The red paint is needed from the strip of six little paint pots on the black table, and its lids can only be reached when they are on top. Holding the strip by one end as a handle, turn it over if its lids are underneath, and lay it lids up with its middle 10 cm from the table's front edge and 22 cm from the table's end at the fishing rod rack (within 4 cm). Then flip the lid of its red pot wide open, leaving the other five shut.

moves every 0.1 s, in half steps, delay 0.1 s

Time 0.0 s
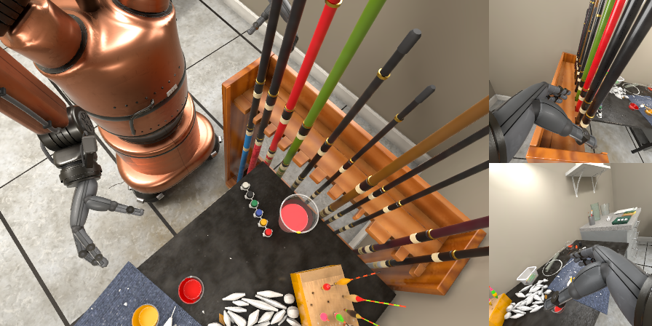C568 R451621264580539454451498413081t513490603i518589604m503590605r489590602e414532316 L521616378455551426411485543080t513510603i518411604m503411605r489410602e495521441

hold
Rm500499500
Ri498500500m500484499r500491501
Ri496500500m500463488r500464495
Ri496500500m501453468r502447473
Ri497500500m502465463r502458456
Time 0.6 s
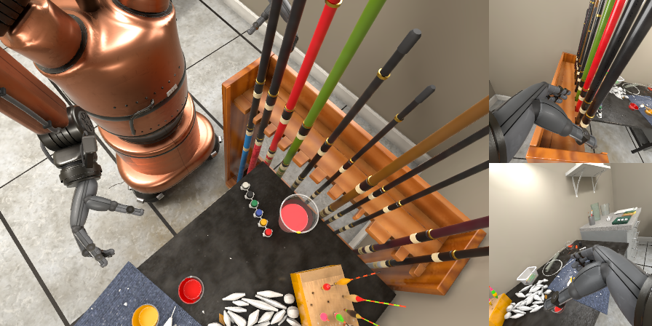C568 R451621265580539454451498413073t513490603i515589604m503561599r489564601e414532316 L521616378455551426411485543080t513510603i518411604m503411605r489410602e495521441

Rm501485474r502482464
Rr501497482
Rm500499495r500499494
Rt500501500i500499500m500500496r500500495
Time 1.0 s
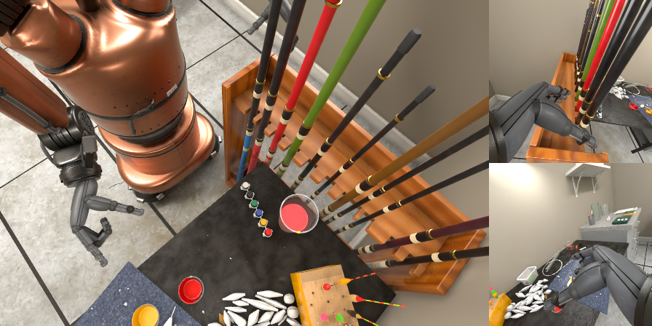C568 R451621265580539454451498413061t513489603i513589604m505537567r491534560e414532316 L521616378455551426411485543080t513510603i518411604m503411605r489410602e495521441

R508508509501498502500t500512501i500489501
R521520522500498504500t500515501i500485501
R536534534502496506500t500514501i500486501
R548544543503496508500t500505501i500494501
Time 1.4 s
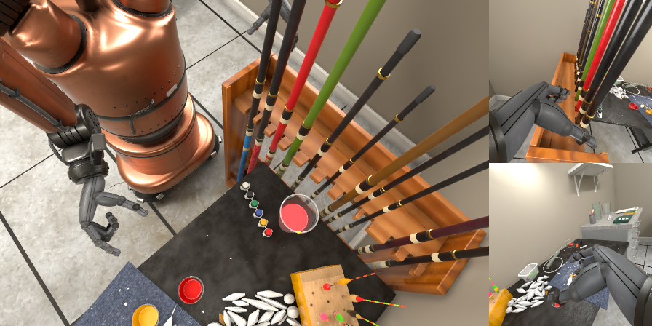C568 R453623267580540455452497412046t513499604i513578605m505537563r491534555e416533316 L520616378455551426411485543080t513510603i518411604m503411605r489410602e495521441

R554550548502496511500t501517499i501483499m501500498r500500498
R559554552502494511500t500508500i500494500m500500499r501500500
R562556553503494508500t501519497i501483497m500500498r500500499
R562556553504494507500t499494500i499508500m500500501r500500501
